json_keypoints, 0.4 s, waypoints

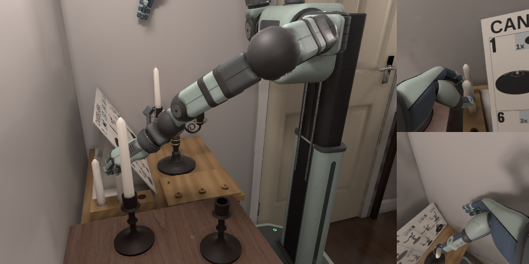R 517 -205 539, 32 33 -89, 20 -94 -28, 81, tips 13 -10 103, 18 89 104, 3 90 105, -11 90 102. L 610 196 146, 31 -52 -80, -86 -51 0, 26, tips 12 -19 105, 20 -57 106, 5 -59 105, -8 -33 56. Base. Camera 515 883 515, -16 -91 -38, -98 18 -1
{"right": {"points": [479.0, -244.6, 645.6, 507.1, -157.3, 553.3, 527.0, -251.7, 524.9], "thumb": [12.5, -10.4, 103.3], "index": [17.8, 89.0, 104.3], "middle": [3.3, 89.6, 105.3], "ring": [-10.6, 89.9, 102.2]}, "left": {"points": [573.7, 258.0, 242.0, 590.6, 184.1, 146.1, 630.3, 207.5, 146.2], "thumb": [12.5, -19.2, 104.6], "index": [19.8, -56.8, 105.7], "middle": [4.9, -58.8, 105.3], "ring": [-8.1, -33.5, 55.6]}, "base": [0.0, 0.0, 0.000]}

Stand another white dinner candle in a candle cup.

{"right": {"points": [479.0, -244.4, 645.7, 506.9, -157.0, 553.4, 526.9, -251.5, 524.9]}, "left": {"points": [574.4, 256.6, 240.7, 598.4, 186.8, 144.9, 624.0, 201.9, 144.9], "thumb": [12.5, -26.8, 104.7], "index": [19.9, -46.0, 105.8], "middle": [4.9, -50.5, 105.3], "ring": [-8.1, -33.5, 54.9]}, "base": [0.0, -0.1, 0.000]}
